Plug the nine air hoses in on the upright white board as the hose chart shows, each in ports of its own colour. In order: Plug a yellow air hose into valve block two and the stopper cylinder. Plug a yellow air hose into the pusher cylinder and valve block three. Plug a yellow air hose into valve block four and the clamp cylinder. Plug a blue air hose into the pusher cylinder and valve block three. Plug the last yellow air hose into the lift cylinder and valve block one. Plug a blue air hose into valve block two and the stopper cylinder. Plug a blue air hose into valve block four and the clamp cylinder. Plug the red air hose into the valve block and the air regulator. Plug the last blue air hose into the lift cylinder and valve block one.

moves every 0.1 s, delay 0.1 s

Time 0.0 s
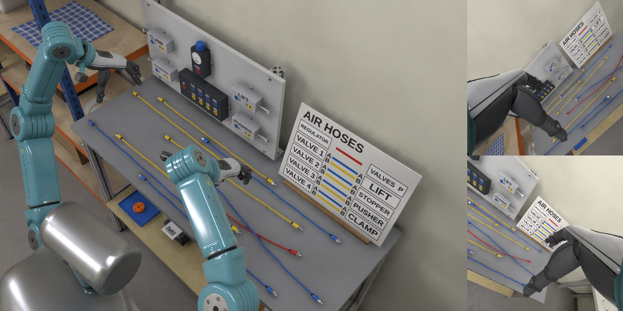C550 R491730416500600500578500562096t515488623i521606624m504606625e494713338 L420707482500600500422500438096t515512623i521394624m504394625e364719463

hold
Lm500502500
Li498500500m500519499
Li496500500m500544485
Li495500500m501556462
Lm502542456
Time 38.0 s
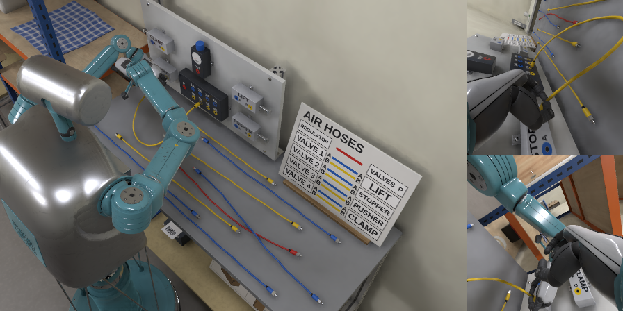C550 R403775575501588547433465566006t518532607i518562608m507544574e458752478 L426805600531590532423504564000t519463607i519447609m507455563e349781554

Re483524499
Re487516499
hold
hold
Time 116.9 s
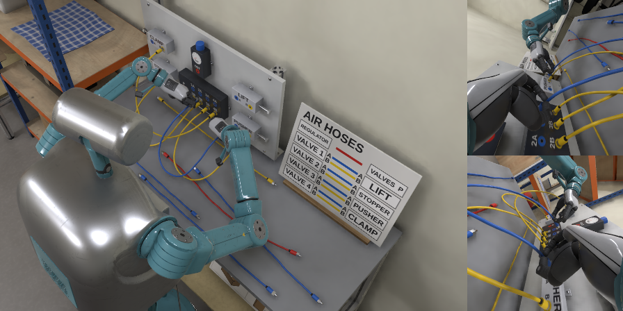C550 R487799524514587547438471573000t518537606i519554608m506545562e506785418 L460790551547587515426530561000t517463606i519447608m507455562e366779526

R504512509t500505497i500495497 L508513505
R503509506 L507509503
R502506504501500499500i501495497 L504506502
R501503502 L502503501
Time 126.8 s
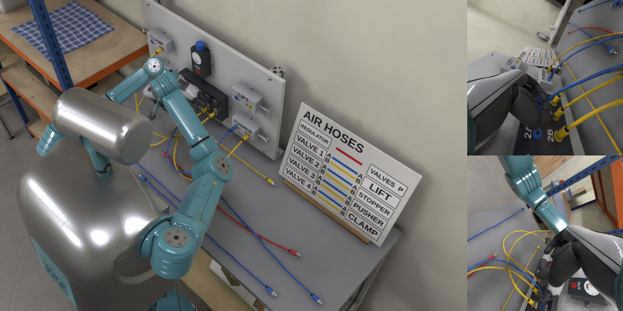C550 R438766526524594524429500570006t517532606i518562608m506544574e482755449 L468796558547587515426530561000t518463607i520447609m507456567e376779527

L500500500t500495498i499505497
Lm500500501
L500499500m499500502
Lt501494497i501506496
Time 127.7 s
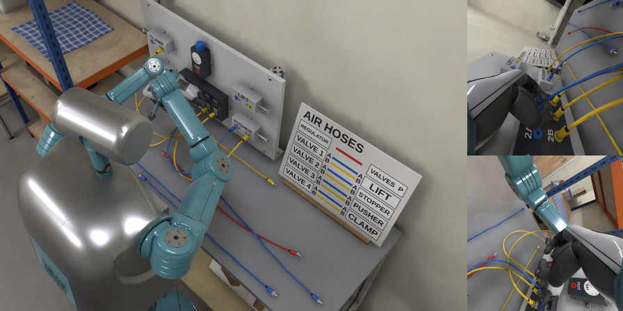C550 R438766526524594525429500570006t517532606i518562608m506544574e482755449 L468796558547587515427529561000t517463606i519446608m506456569e376779527

Lt501505500i499493500m500500502
Lt501502500i500497500m500500502
Li500499500
hold
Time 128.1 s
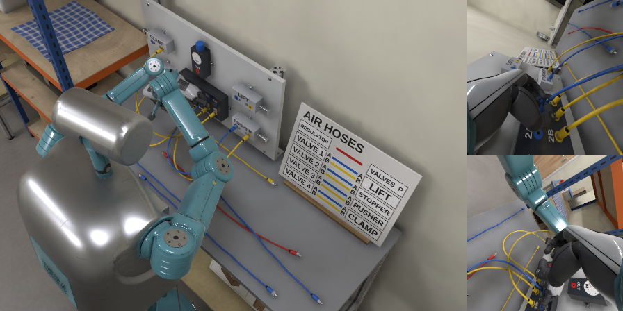C550 R438766526524594525429500570006t517532606i518562608m506544574e482755449 L468796558547587515427529561006t518468607i518438608m506457574e376779527

R504501499500501500500 L498498499500499500500
R510503498500502500500e510500497 L496495497500498500500
R519506496500504500500e521498493 L493491496500496501500
R527508495500505500500e529496490 L490487497500493502500
R532511493500507500500e534495487 L487487497500490502500
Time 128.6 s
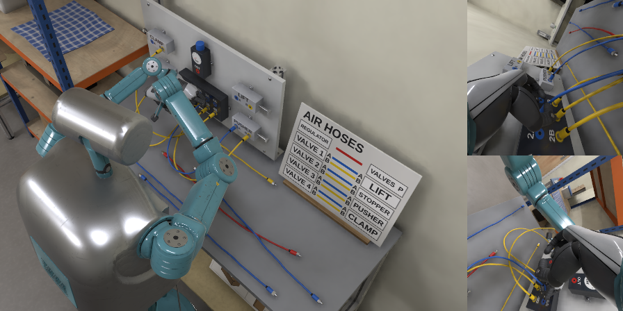C550 R442768525525594524431500572006t517532606i518562608m506544574e486755448 L466794557546587517424529559005t518468607i518438608m506456574e373779527

R533513492500508500500e534494484 L484489497500487502500
R530513491500509500500e530494484 L482495497501485502500
R525514491500509500500e525496485 L480501497501484503500
R521514491500509500500e522497486 L479505497500484503500
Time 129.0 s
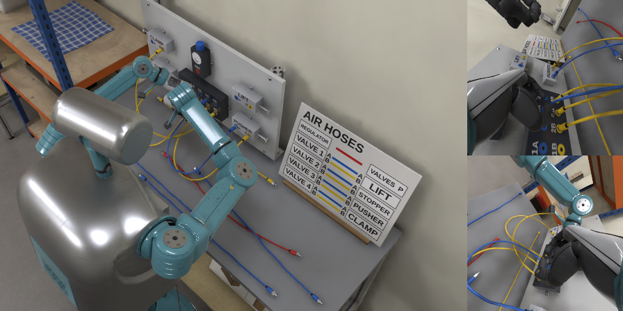C550 R455772523527594522438500578006t517532606i518562608m506544574e500753442 L461789556541588524415526546005t518468607i518438608m506456574e363778526

R520514492500509500500e517500488 L479506497500483503500
R519514492500509500500e514505488 L478507497500483503500
R519514491500508500500 L478507497501483503500
R519513491500508500500 L479508498501483503500
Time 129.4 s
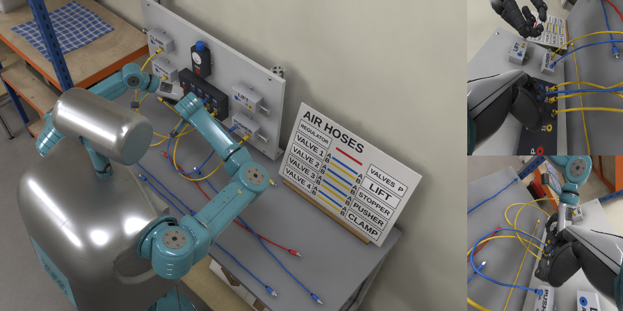C550 R465779518530594518451499587006t517532606i518562608m506544574e508753436 L450792555528590534405522521005t518468607i518438608m506456574e351777523

R518513492501509500500 L480508498501482503500
R518514492501509500500 L479508498500482503500
R518514492500509500500 L479508498500483503500
R517513492500509500500 L479509498500483503500
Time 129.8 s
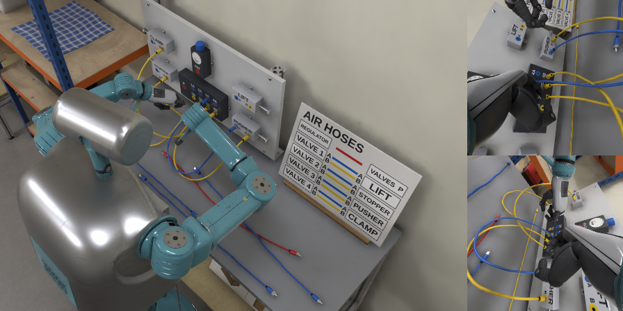C550 R473785515532594515462498592006t517532606i518562608m506544574e512757431 L441795555515590541402518496005t518468607i518438608m506456574e344777520

R517514491500509500500 L479509498501482504500
R517514491500509500500 L479509498501482504500
R516513492500508500500 L480509498501483503500
R516514492500508500500 L479509498500483503500
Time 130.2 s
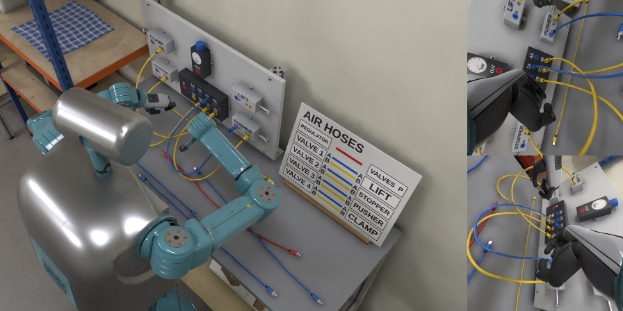C550 R480790511533594511474498597006t517532606i518562608m506544574e515761427 L431799554500590543405513471005t518468607i518438608m506456574e340779516

R515514492501509500500 L479508498500482503500
R515514491501509500500 L479508498501482504500
R515513492500509499500 L479509498501483504500
R514512493500508499500 L480508498501484503500
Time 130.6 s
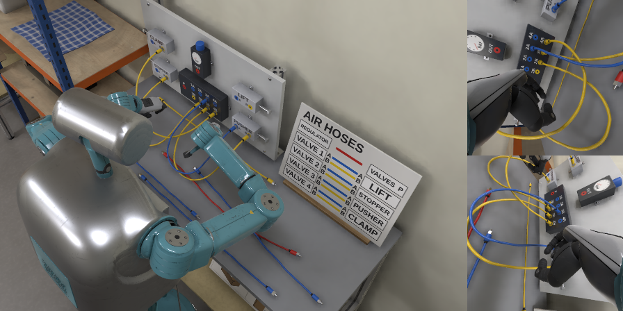C550 R487796507534594508487497599006t517532606i518562608m506544574e517765422 L422802553485590542415510448005t518468607i518438608m506456574e339782513

R512511494500507500500 L483507498500486503500
R508508495500505500500 L488505499500489502500
R506506496500504500500 L492504500500493502500
R503503498 L495502500500496501500
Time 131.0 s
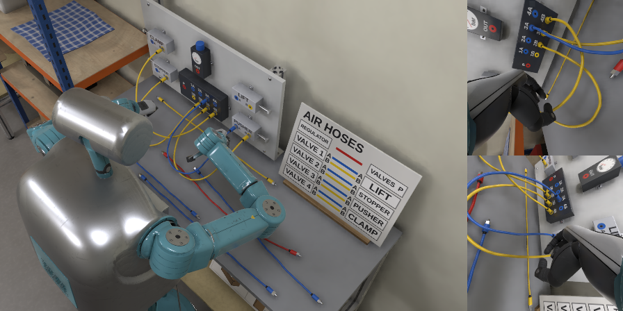C550 R492801504535594504497497600006t517532606i518562608m506544574e518768420 L414805552474589538427508432005t518468607i518438608m506456574e340785511

hold
hold
hold
B500494500
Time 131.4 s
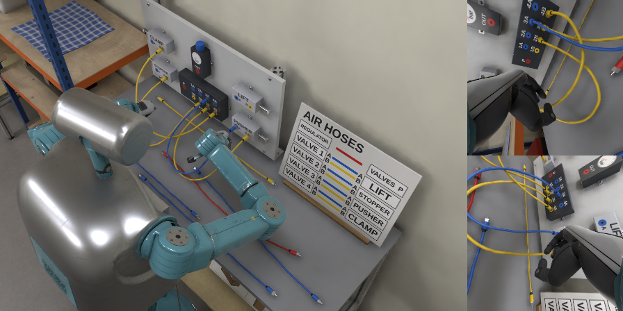C550 R493802504535594503499497600006t517532606i518562608m506544574e518769419 L413806552472588537430507429005t518468607i518438608m506456574e340786511

B501480500
B502464500
B502454500
B501453500
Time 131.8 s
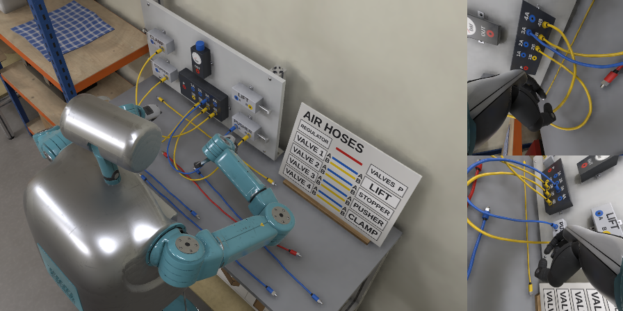C550 R501802497535594503499497600006t517532606i518562608m506544574e524768414 L421806545472589537430507429005t518468607i518438608m506456574e346786505

B501461500
B501475500
L499501501500500500500
hold
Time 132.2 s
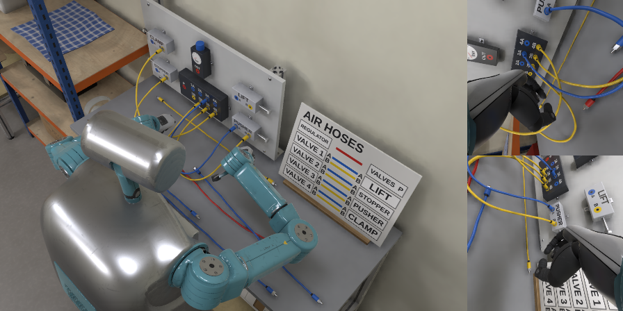C550 R512801486535594504499496600006t517532606i518562608m506544574e537768402 L432805534471588537430507429005t518468607i518438608m506456574e359786493

L498501502
hold
hold
hold
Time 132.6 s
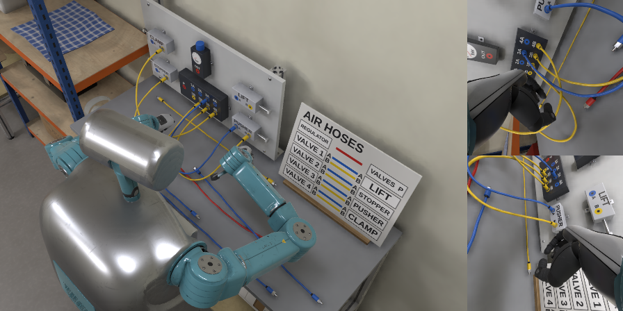C550 R511802487535594503499497600006t517532606i518562608m506544574e536769402 L431806535471588537430507429005t518468607i518438608m506456574e358786494

hold
R502502501500502500500 L499500501
R504504501500505500500 L499500502
R505507502500508500500 L498501504
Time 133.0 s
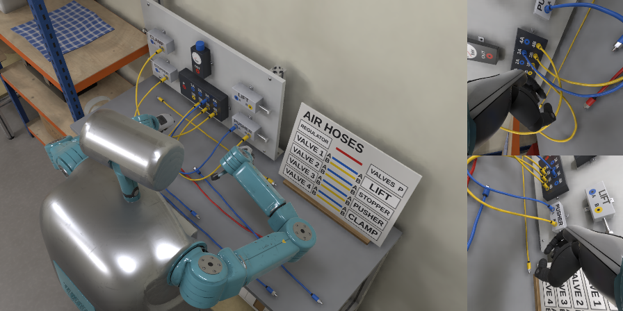C550 R512802487535594503501497600006t517532606i518562608m506544574e536769402 L431806535471588537430507429005t518468607i518438608m506456574e358785493

R506509504501512500500 L497502505
R507512505501515500500 L496502506
R506514505501517500500 L495502508
R505514506501518499500 L495502509
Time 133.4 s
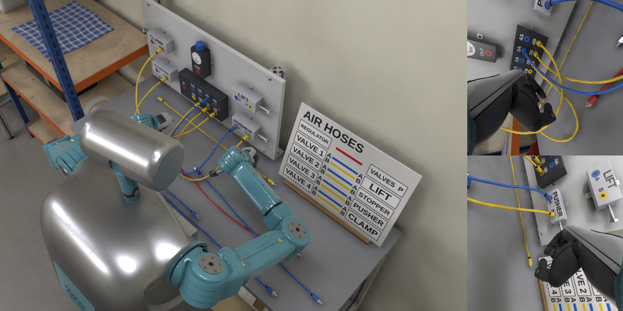C550 R515806488535594497520496598006t517532606i518562608m506544574e533771404 L430807537471588537430507429005t518468607i518438608m506456574e357785493

R503514506501519499500 L495503509
R503514506501519499500 L496503508
R503515506501518500500 L496503508
R504515506501517500500 L496503508
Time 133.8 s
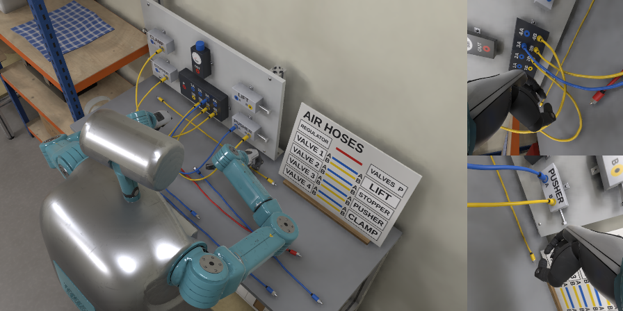C550 R516812491534593488546495589006t517532606i518562608m506544574e526774410 L428808541471588537430507429005t518468607i518438608m506456574e355783493

R506515506501516499500e485501512 L496503508
R509517507501513499500e489496511 L496502507
R512518507501510500500e493493509 L497502506
R513516507501508500500e496492508 L498501504
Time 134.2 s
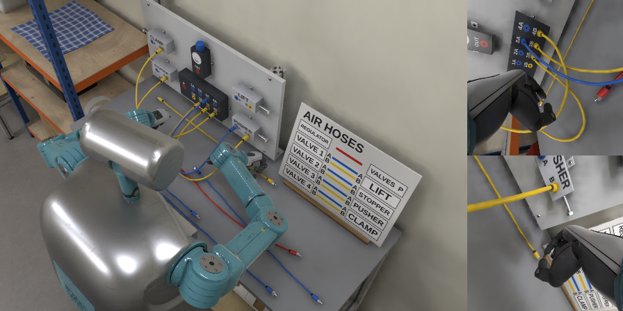C550 R519820493531594482564494577006t517532606i518562608m506544574e519775415 L426809544471588537430507429005t518468607i518438608m506456574e354782493

R513515506501505500500e498493506 L499501503
R511511505501503500500e498496504 L499501502
R507507503
R503503501
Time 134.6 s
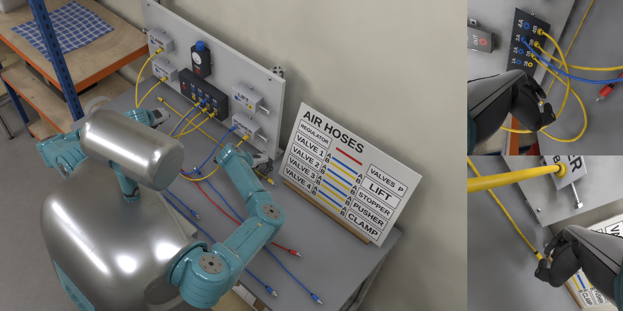C550 R524825495529594481569493572006t517532606i518562608m506544574e518772418 L426809546471588537430507429005t518468607i518438608m506456574e353782493

R501501500500500500500
hold
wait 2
R502502502
R504505504
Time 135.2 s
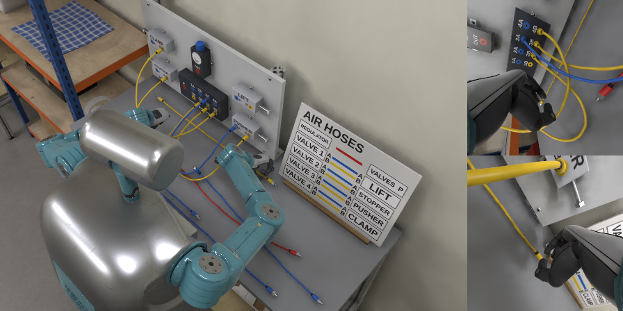C550 R525826496529594481570493572006t517532606i518562608m506544574e518772418 L426809546471588537430507429005t518468607i518438608m506456574e353782493

R506509507
R507512509
R506512507
R504511503
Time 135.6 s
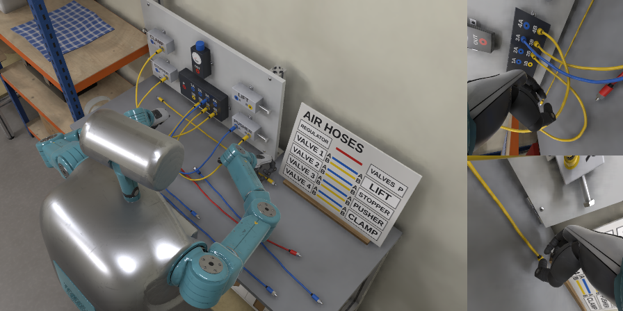C550 R527830498529594481570493571006t517532606i518562608m506544574e515772420 L426809546471588537430507429005t518468607i518438608m506456574e353782493

R500508500
R497505497
R496504496
R497504496
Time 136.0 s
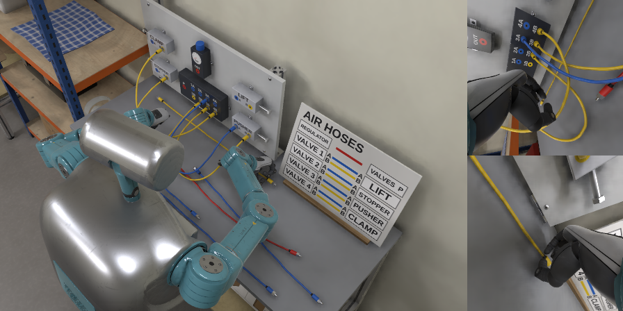C550 R527833498529594481569493572006t517532606i518562608m506544574e513773420 L426809546471588537430507429005t518468607i518438608m506456574e353782493

R498504498
R499503499
R499502500
hold
